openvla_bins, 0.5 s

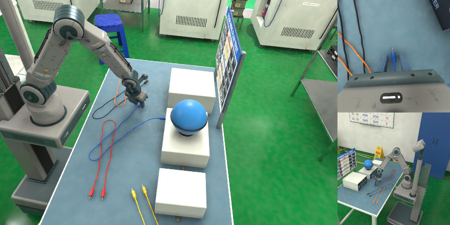R -157 -45 1288, 9 49 87, 86 41 -32, 32. Base. Camera 904, 7 -70 -71

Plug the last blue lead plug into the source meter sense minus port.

128 128 128 128 128 128 1 128 128 128
